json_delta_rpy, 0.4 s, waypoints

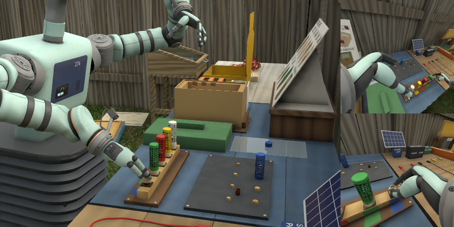R 521 -300 910, 46 48 -74, 77 -64 7, 6, tips 14 26 105, 13 51 106, 6 37 60. L 481 87 1185, -9 -78 -62, -99 2 13, 81, tips 13 10 103, 18 -89 104, 3 -89 105. Base. Camera 926 -1178 1351, -35 89 -29, 93 36 0

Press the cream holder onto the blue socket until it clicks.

{"right": {"position": {"x": -0.1, "y": -0.2, "z": -4.6}, "rotation": {"roll": 0.0, "pitch": 0.1, "yaw": 0.0}, "grip": 0.00, "thumb": {"thumb_x": -0.5, "thumb_y": 7.6, "thumb_z": -1.9}, "index": {"index_x": 0.9, "index_y": -6.8, "index_z": -2.1}, "middle": {"middle_x": 0.0, "middle_y": 0.1, "middle_z": -3.8}}, "left": {"position": {"x": 0.2, "y": -0.3, "z": 0.0}}, "base": {"forward": 0.1, "left": 0.1, "turn_left": 0.0}}
